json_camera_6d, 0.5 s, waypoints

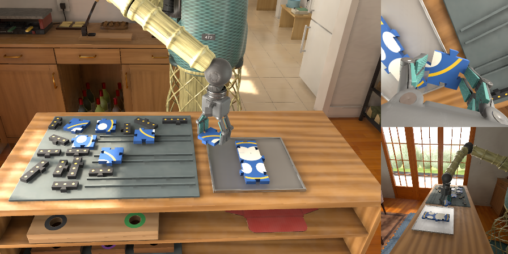R 81 24 1172, -2 85 53, -77 -36 53, 82. Base. Camera 725, 2 -84 -53
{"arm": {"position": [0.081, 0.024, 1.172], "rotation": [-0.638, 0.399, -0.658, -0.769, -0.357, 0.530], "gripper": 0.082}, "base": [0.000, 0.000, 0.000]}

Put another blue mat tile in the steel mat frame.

{"arm": {"position": [0.117, 0.021, 1.180], "rotation": [-0.311, 0.500, -0.808, -0.950, -0.187, 0.251], "gripper": 0.079}, "base": [0.000, 0.000, 0.000]}
